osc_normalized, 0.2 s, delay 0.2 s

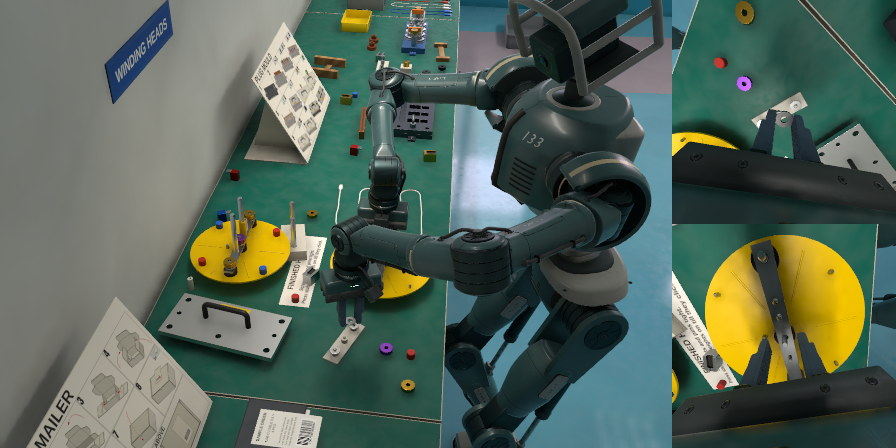R 373 -86 90, 0 0 -100, -96 28 0, 36. L 480 162 117, 0 0 -100, 99 17 0, 22. Base. Camera 627 1189 1135, -9 -79 -60, -99 12 0

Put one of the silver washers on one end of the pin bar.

[0.118, -0.236, 0.021, 0.000, -0.008, -0.173, 0.35, -0.112, -0.228, -0.014, 0.000, -0.001, -0.165, 1.00, 0.000, 0.000, 0.000]
